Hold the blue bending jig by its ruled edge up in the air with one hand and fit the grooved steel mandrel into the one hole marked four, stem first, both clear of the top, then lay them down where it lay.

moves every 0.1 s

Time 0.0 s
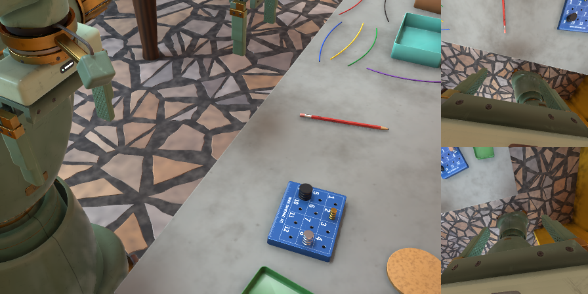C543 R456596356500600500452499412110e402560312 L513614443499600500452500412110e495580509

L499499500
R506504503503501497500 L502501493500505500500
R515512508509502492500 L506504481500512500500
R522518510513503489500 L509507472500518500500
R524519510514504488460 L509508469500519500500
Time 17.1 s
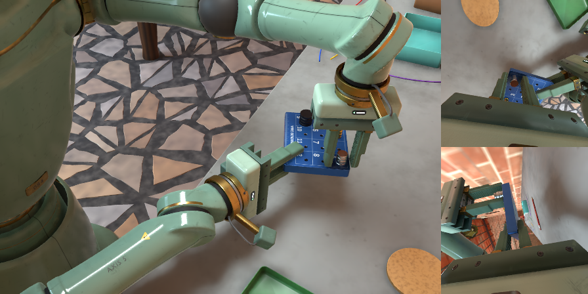C543 R530635394578501563499600499015e425644322 L544634385497600499400497503029e501598440

L499495500
L499490501
L499485501
L499482500
L496484505500501500540
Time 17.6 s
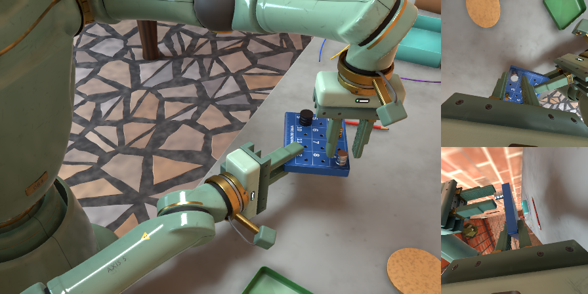C543 R530634394578501563499600499015e425644322 L544628385497600499400497503029e499594437

L492490514500502500540
L489496521500503500540
L488500524500504500540
L487502523500504500537
L486505523500504500500
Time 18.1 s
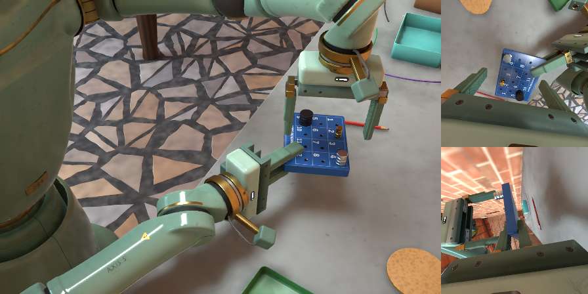C543 R530634394578501563499600499015e425644322 L538627395498600499400499509110e506597454

L489505518e507500526
L494502510
L497500503
hold
hold
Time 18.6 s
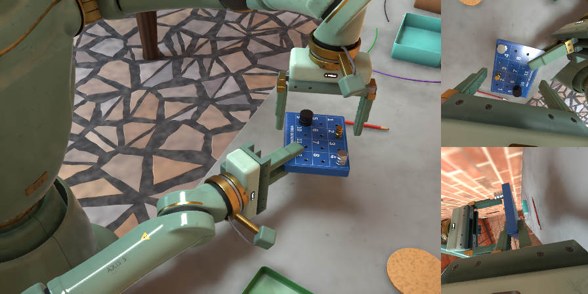C543 R530635394578501563499600499015e425644322 L536629398498600499401498510110e508597461

L498507501501501500500
L498515501
L498519501500501500500
L499517501
L499512501
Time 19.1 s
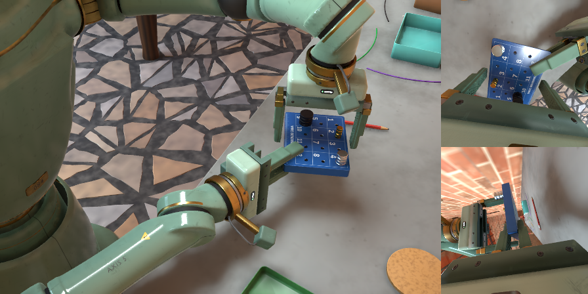C543 R530635395578501563499600499015e425644322 L536637399498600500401498512110e508602462

L499507500
L499502500
L498500500
hold
L499499501500500500460
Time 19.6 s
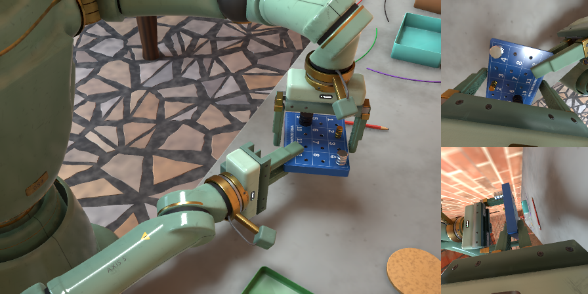C543 R530634394578501563499600499015e425644322 L536638399498600499401498512108e508604462

L499499501500500500460
L499499500500500500460
L499499500500500500490
L499499500500500500490
L498499501500500500490
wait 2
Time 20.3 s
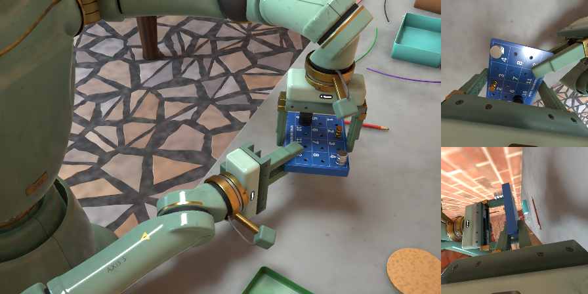C543 R530635395577501563499600499015e425644322 L536638399498600500401498511100e508604463

L499499500
hold
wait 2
R498497501501501499521
hold
R499499501501500499500
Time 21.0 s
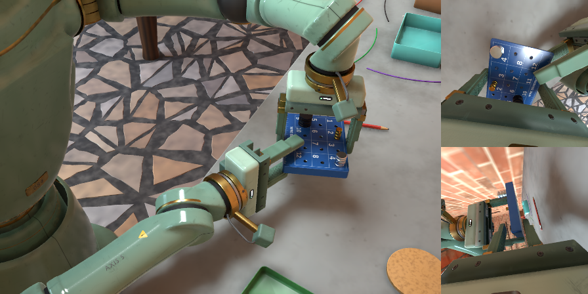C543 R530634395578500563500600500036e424645323 L536639399497600500401497512100e508604462

hold
R495500496
R487499491
R479499485
R474499481
